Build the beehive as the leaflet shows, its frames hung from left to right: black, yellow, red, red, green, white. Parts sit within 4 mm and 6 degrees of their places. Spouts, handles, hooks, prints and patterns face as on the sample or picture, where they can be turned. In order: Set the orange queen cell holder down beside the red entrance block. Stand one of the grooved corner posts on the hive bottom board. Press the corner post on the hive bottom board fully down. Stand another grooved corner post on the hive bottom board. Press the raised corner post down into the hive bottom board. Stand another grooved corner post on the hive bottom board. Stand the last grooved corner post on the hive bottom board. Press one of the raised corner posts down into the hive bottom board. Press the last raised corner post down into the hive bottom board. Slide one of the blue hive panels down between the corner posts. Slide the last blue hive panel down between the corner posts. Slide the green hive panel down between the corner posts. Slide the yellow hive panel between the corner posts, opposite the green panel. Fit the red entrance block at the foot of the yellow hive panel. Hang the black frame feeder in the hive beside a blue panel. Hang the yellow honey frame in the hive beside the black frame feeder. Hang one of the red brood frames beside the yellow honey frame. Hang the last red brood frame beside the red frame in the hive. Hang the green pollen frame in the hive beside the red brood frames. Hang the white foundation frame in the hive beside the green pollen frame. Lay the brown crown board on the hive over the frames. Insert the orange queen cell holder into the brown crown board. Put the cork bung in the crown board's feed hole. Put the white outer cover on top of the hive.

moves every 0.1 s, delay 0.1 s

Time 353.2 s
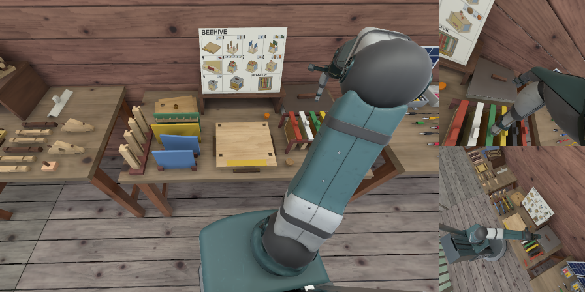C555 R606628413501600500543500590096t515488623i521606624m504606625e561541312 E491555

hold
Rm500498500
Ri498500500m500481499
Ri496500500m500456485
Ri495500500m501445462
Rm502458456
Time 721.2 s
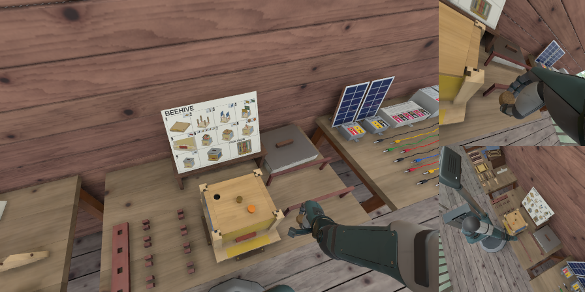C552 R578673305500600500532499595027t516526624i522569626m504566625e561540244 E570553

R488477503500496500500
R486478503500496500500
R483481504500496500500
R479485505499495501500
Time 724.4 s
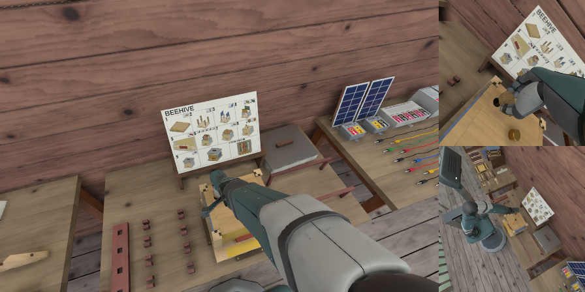C552 R501659324501600500466500594027t516526624i522569626m504566625e534540243 E570553

R499510500
R500509500
R500506500
hold
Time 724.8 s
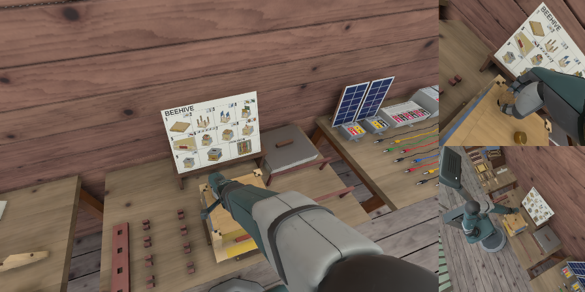C552 R501663324500600500466500594027t516526624i522569626m504566625e532541246 E570553

hold
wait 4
R501501500500500500500
R502502501499501500500
R501502501
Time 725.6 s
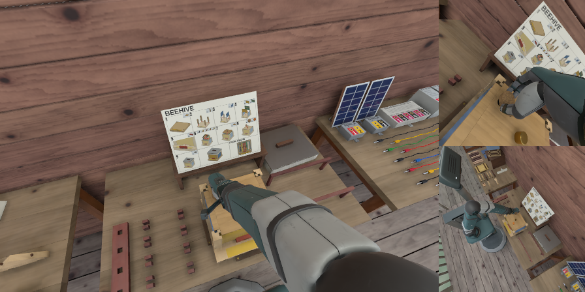C552 R501664324500600500467500594027t516526624i522569626m504566625e532542246 E570553

R500502500
R500503500
R500504500
R500505500
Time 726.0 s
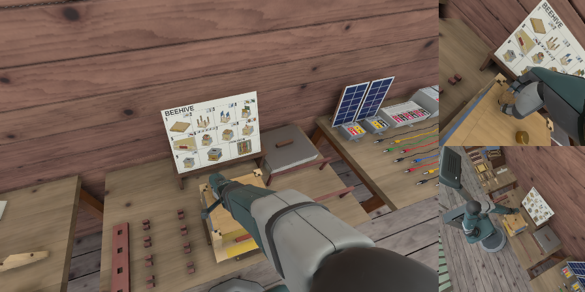C552 R501665324500600499467501594027t516526624i522569626m504566625e532542247 E570553

R500505500
R500506500
R501509499
R500510499
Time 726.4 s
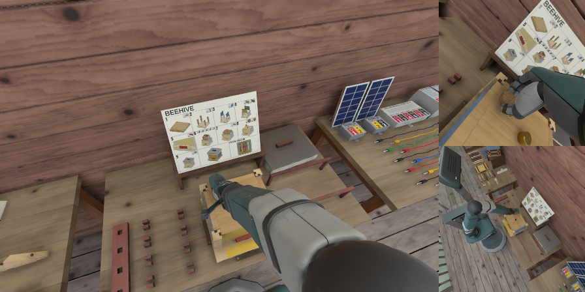C552 R501667324500600499467501594027t516526624i522569626m504567625e532543249 E570553

R500509499
R500506499
R501505499
hold
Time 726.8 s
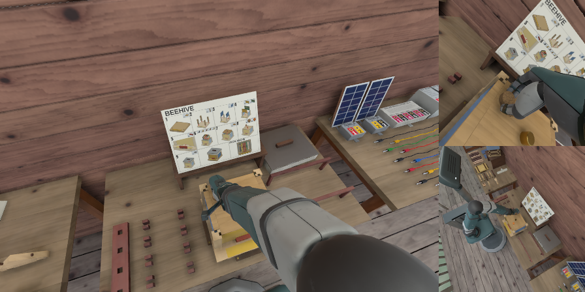C552 R501669325500600500467500594027t516526624i522569626m504566625e531544250 E570553

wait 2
R500502499t502514497i499491498m500496499
R500500500t499500500i500499500m500499500
Rt500498500i500502500m500502500
R500499499t500497500i500504500m500504500
R500492499t500491500i500510500m500511500
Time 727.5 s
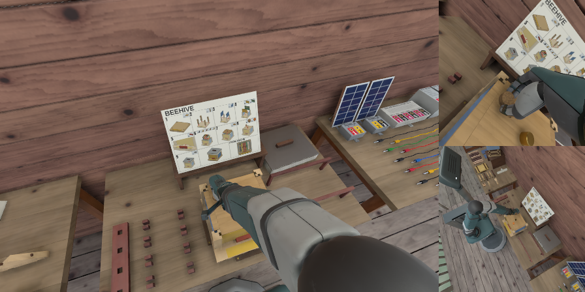C552 R501668324500600499467501594031t516523624i522570626m504567625e531544250 E570553

R501483500t500490500i500510499m500512500
R501476501t500493500i500506499m501508500
R503474505501498499500t500498500i499501500m501502500
R510481517503495495500
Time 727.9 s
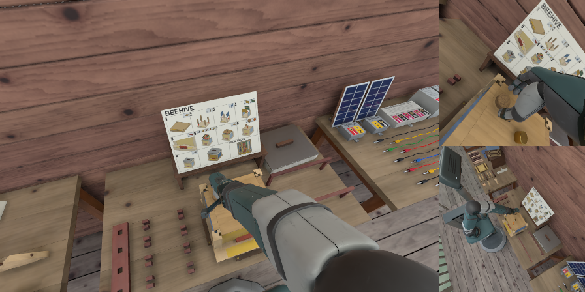C552 R501663324500600499467501594050t516514624i522580625m504579625e533541246 E570553

R517491528504492491500
R516498528504492491500
R512500520503494494500
R507500510502497497500
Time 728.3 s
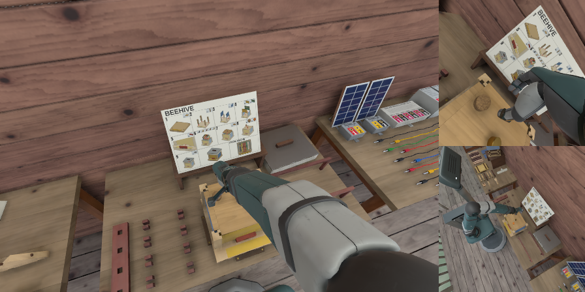C552 R507658333510599504459500591050t516514624i521579626m504579625e534542247 E570553

hold
hold
hold
hold
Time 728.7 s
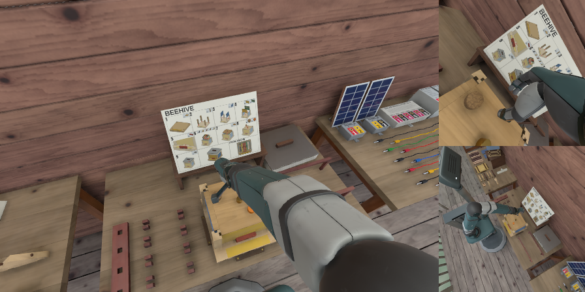C552 R509658336512599506456500590049t516514624i521579626m504579625e535543249 E570553

B506500501
B515500502
B527500504
B538500506
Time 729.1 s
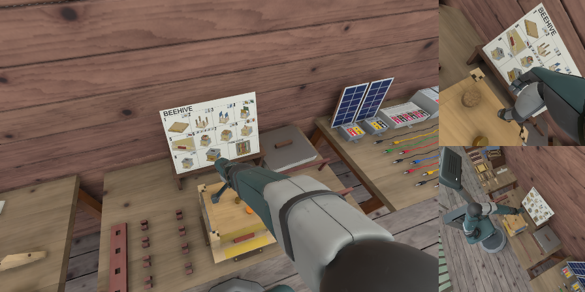C552 R509658336513599506456500590049t516514624i521579626m504579625e534543248 E570553

B548500507
B556500509
B562501510
B566501511
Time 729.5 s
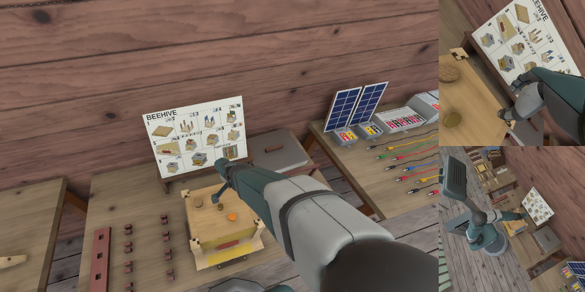C552 R509658336512599506456500590049t516514624i521579626m504579625e532543248 E570553

B568501509
B570500508
B568501509
B564501510
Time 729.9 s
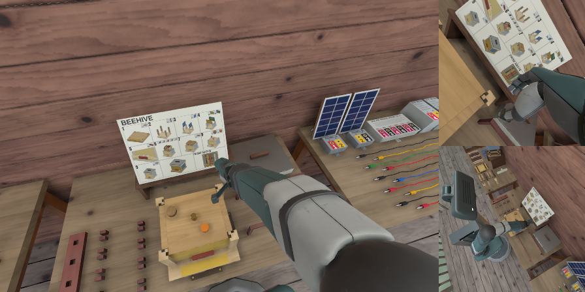C552 R509658336512599506456500590049t516514624i521579626m504579625e531543247 E570553

B559501509
B551500506
B543500505
B532500505
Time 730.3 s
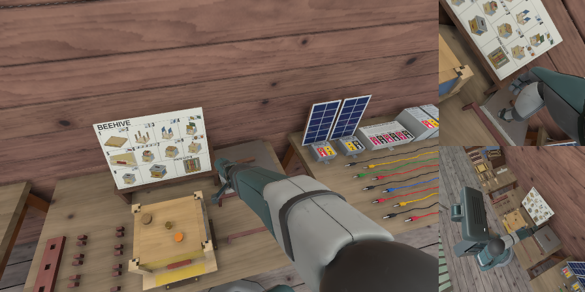C552 R508658336512599506456500590049t516514624i521579626m504579625e532543248 E570553

R498499499 B522500504
B510500502
hold
hold
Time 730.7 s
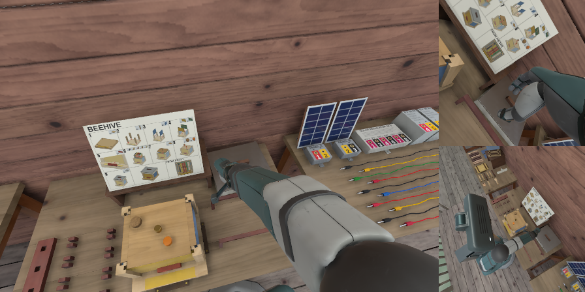C552 R508657336512599506456500590049t516514624i521579626m504579625e534543248 E570553

hold
hold
hold
hold
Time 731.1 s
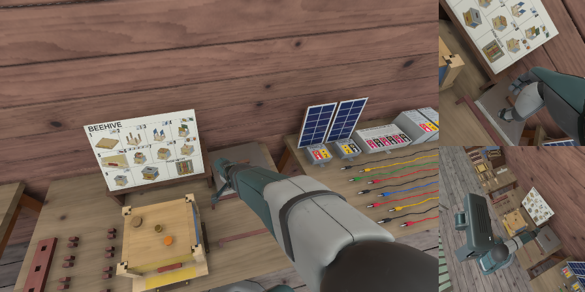C552 R508657336512599506456500590049t516514624i521579626m504579625e535543248 E570553

R503505507500501500500t500504500i500496500m500497500
R508512516500502500500t500505499i500497499m500499500
R512519527500504500500t500516497i500490498m500496499
R515524534500504500500t500504500i500497500m500499500
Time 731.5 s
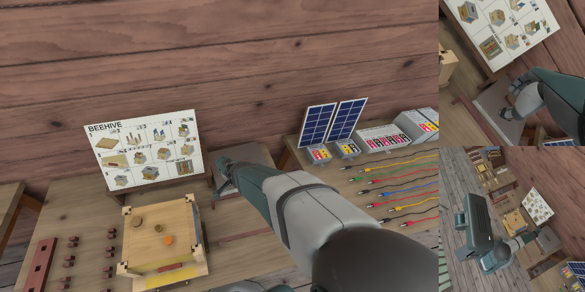C552 R510661341513599506458500591043t516518624i521576625m504577625e535545252 E570553

R518527538500505500500t501512498i500491499m500495499
R519528539501505500500t499494502i500503501m500499501
R519528540501504500500
R519528539501504500500t499492501
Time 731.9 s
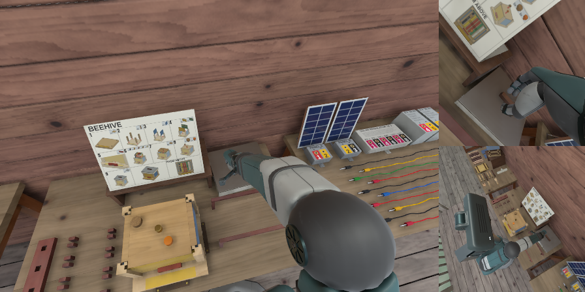C552 R517672356513599505465500594033t516525624i521571625m504574625e536556265 E570553

R519529539501504500500
R519529539501504500500
R518530538501503500500
R516530533501503500500
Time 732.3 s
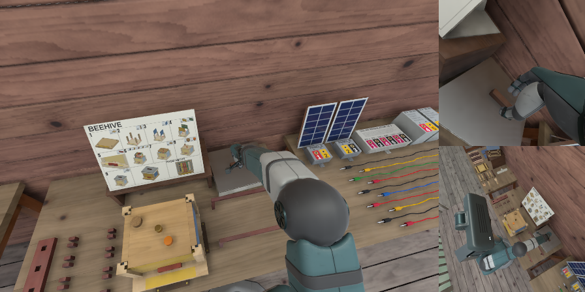C552 R525684373513599504470500595040t515519624i521574625m504574625e538571277 E570553

R511530520
R504528508
R501523501
R500518500
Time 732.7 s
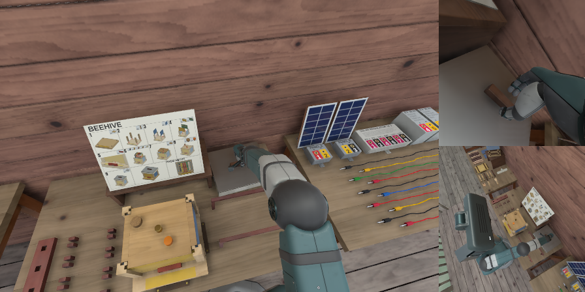C552 R528696380514599504472500596040t515519624i521574625m504574625e539586284 E570553

R500510500
R500504500500500500500
hold
hold
R500500499t500505500i500495500m500495500
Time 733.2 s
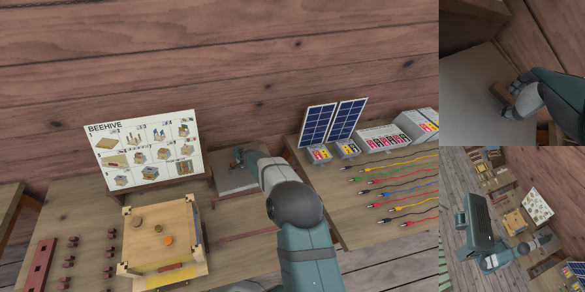C552 R528700380514599504472500596040t515519624i521574625m504574625e539589285 E570553

R499500498
Rt500505500i500495500m500495500
R500499499t500504500i500495500m500495500
Rt500503500i500495500m500495500
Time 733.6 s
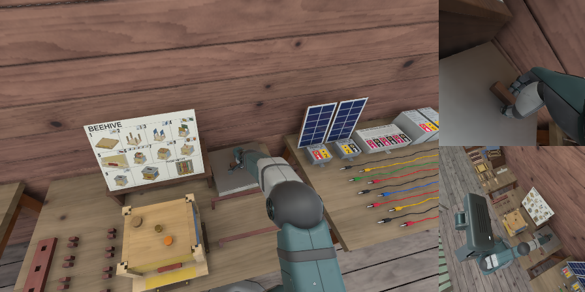C552 R528700380514599504472500596030t515524624i521569625m505569625e539589285 E570553

Rt500503500i500495500m500495500
Rt500504500i500495500m500495500
Rt500504500i500495500m500495500
R500500500t500504500i500499500m500499500
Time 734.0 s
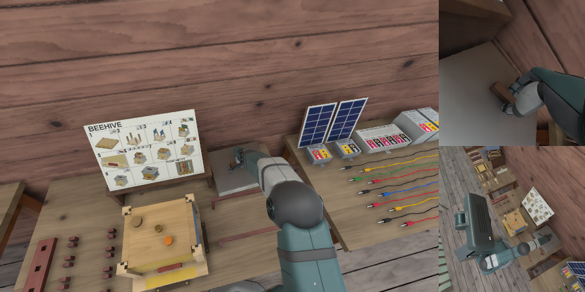C552 R528700380514599504472500596020t515528624i521563626m505564626e539589285 E570553

Rt500504500
Rt501506498i500494498m500497498
Rt502518494i500485495m500492497
Rt503528488i499478491m500488495
Rt503530487i499478491m500488495
Rt503531487
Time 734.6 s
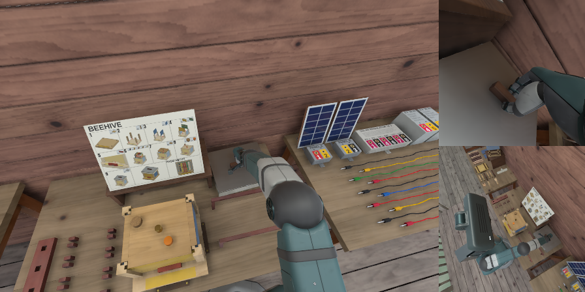C552 R528700380514599504472500596014t515532624i521560625m504561625e539589285 E570553

hold
hold
Rt505531487
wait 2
Rt503531486
hold
Rt502531486
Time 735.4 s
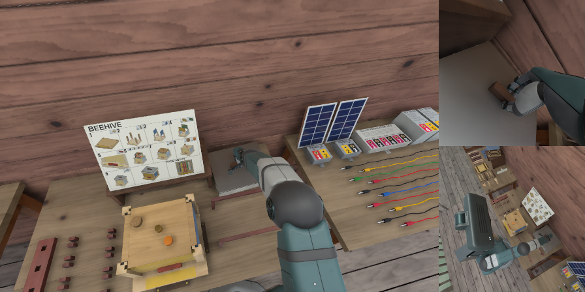C552 R528700380514599504472500596014t516531624i525560625m504561625e539589285 E570553

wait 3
R500490500
R500480500
R499466500
R499455499
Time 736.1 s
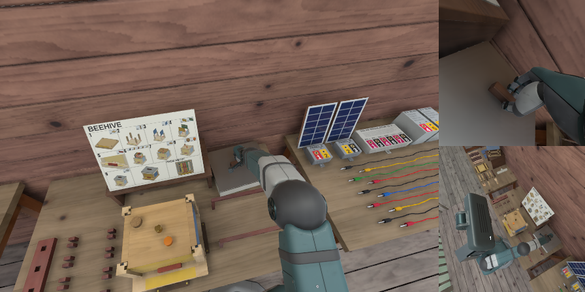C552 R528695379514599504472500596014t515531624i525560625m504561625e539587284 E570553

R500446500
R500443500
R500442499
R500442497
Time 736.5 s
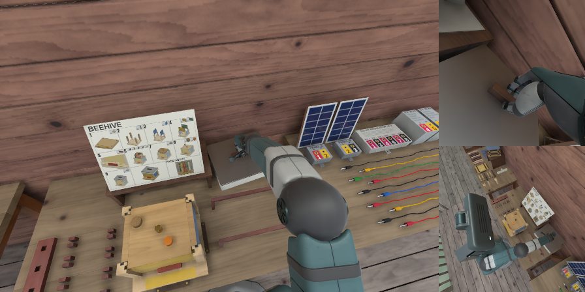C552 R528675380514599504472500596014t515531624i525559625m504561625e540574279 E570553

R502446490
R504453480
R508466465500501500500
R511480453
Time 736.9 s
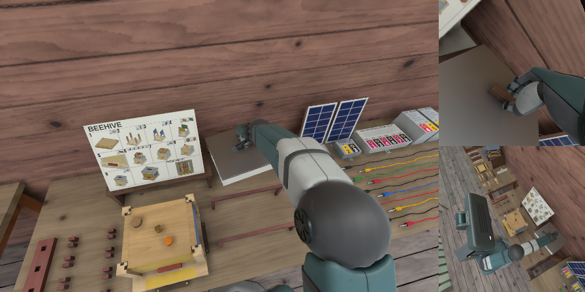C552 R529655374514599505472499596014t514531624i525559625m504561625e541561270 E570553

R512487447499502500500
R513488447499502500500
R513488447499502500500
R513488447499502500500
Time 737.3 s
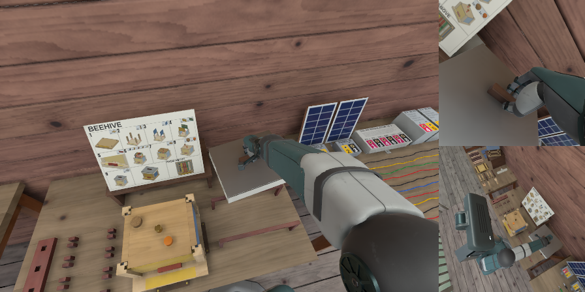C552 R534650353513599504474499597014t514531624i525559625m504562625e543546255 E570553

R512488448499502500500
R512489451499502500500
R510491461
R507493474499501500500
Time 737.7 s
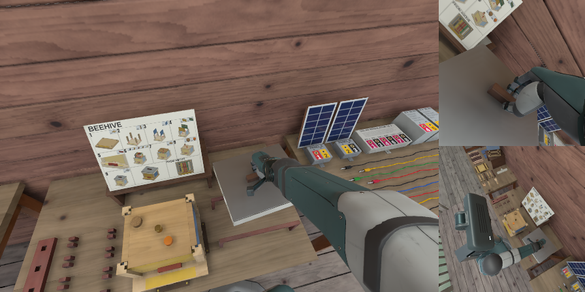C552 R539646332513599504477499597014t514531624i525559625m504562625e545536238 E570553

R504496487
hold
hold
R501498500500500500500
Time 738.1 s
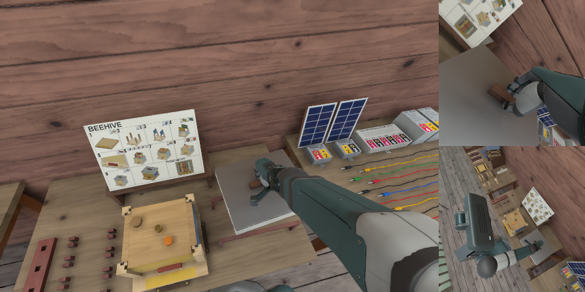C552 R540645327513599503478500598014t514531624i525559625m504562625e546534232 E570553

hold
hold
R500497500 B495500499
B485500498
B474500497
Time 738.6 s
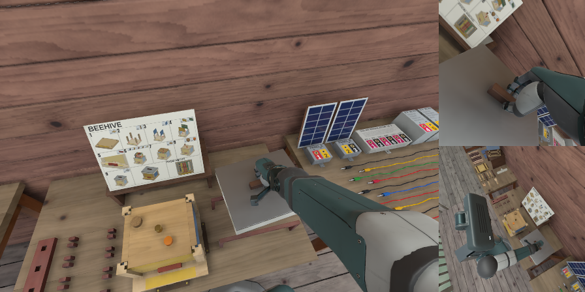C552 R540645327513599503478500598014t514531624i525559625m504562625e546534232 E570553

B464500495
B455500493
B446500492
B440501492
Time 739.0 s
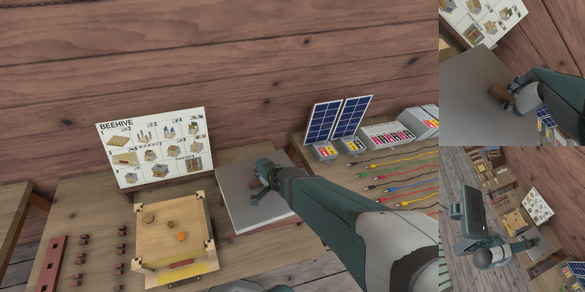C552 R540645327513599503478500598014t514531624i525559625m504562625e546534232 E570553

B435501491
B431501491
B430501492
B430501492
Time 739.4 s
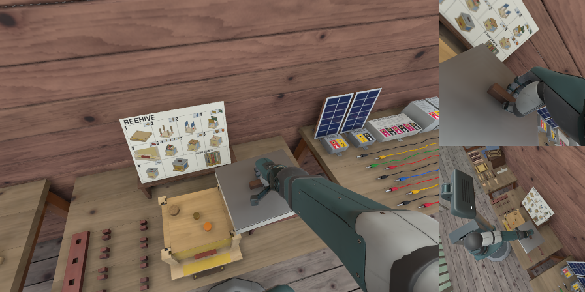C552 R540645327513599503478500598014t514531624i525559625m504562625e546534232 E570553

B431500492
B434500492
B440501491
B447501492
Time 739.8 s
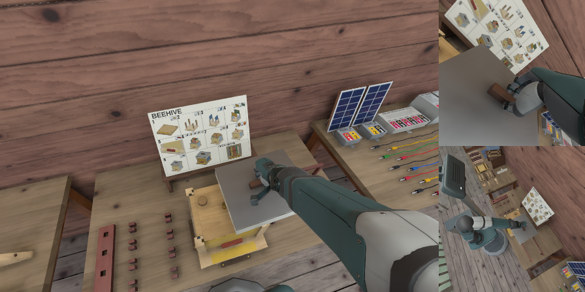C552 R540645327514599503478500598014t514531624i525559625m504562625e546534232 E570553

B454500495
B463500497
B473500497
B484500497
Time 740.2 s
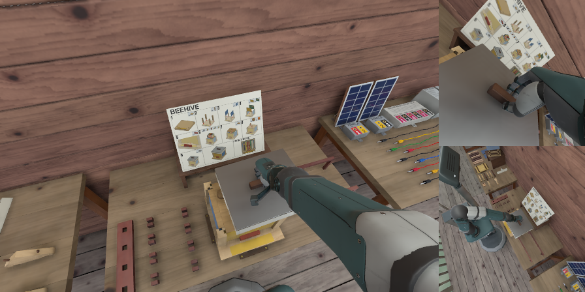C552 R541645327514599503478500598014t514531624i525559625m504562625e547534232 E570553

hold
hold
hold
hold
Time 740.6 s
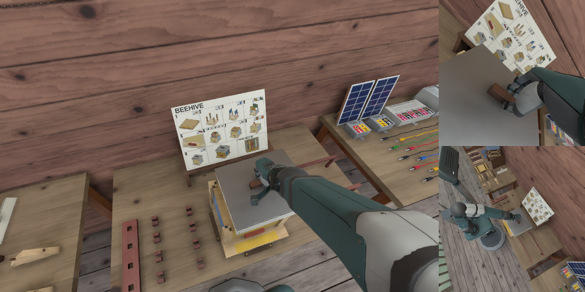C552 R540645327514599503478500598014t514531624i525559625m504562625e546534232 E570553

hold
R492498496501500501500
R484499494503500503500
R477503491504501505500
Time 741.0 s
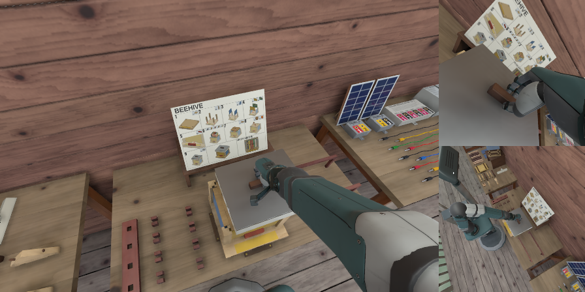C552 R539645327513599504478499598014t514531624i525559625m504562625e546534232 E570553

R476508490504501505500
R483513493502500504500
R493514497
R498508499
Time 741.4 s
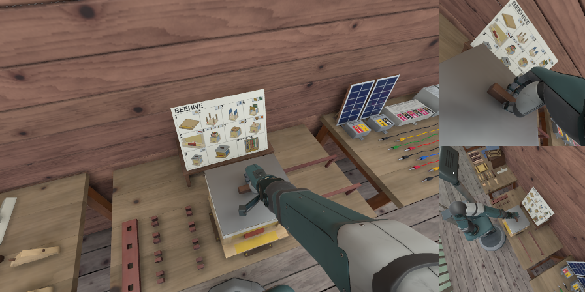C552 R531649324507599508479493597014t514531624i525559625m504562625e544534232 E570553

R500501500
hold
hold
R500498499
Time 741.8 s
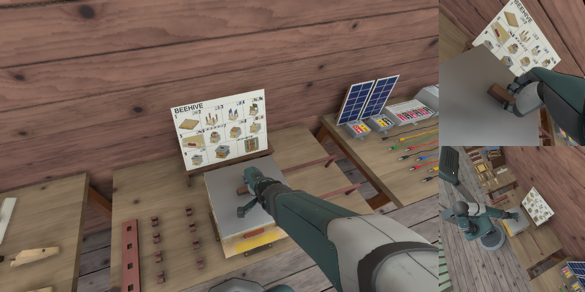C552 R530652324506599508479493598014t514531624i525559625m504562625e544535234 E570553

hold
hold
hold
R501500499
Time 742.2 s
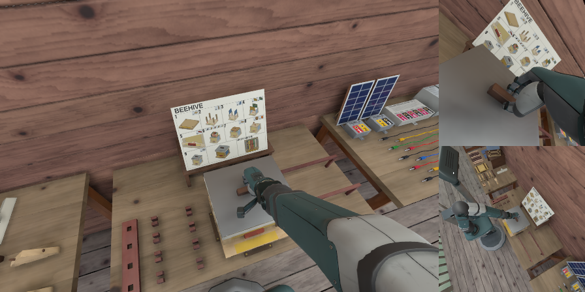C552 R530652324506599508479493598014t514531624i525559625m504562625e544535234 E570553

R501502499501500500500
R501503499
R500502500
R500503500
